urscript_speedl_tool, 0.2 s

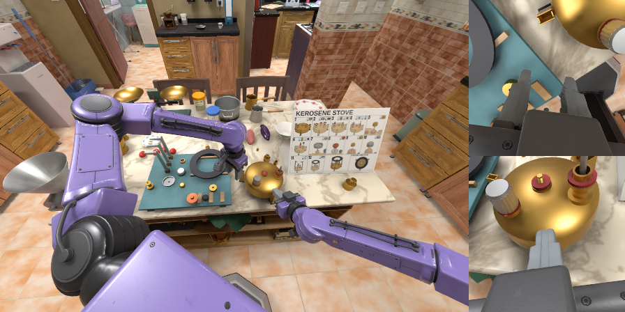R 167 608 335, -28 53 80, 94 -1 33, 0. L -1 561 399, 1 100 0, 70 0 -71, 37. Base. Head 31 49. Camera 702, 0 75 66, 100 0 0

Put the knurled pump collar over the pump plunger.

speedl(in_tool([0.000, 0.000, 0.000, 0.00, 0.00, 0.00]), a=5) # right
rq_move(255) # right
speedl(in_tool([-0.139, -0.115, 0.081, -0.01, -0.03, -0.34]), a=5) # left
rq_move(146) # left
set_base([0.000, 0.000, 0.00])
set_head([0.00, 0.00])
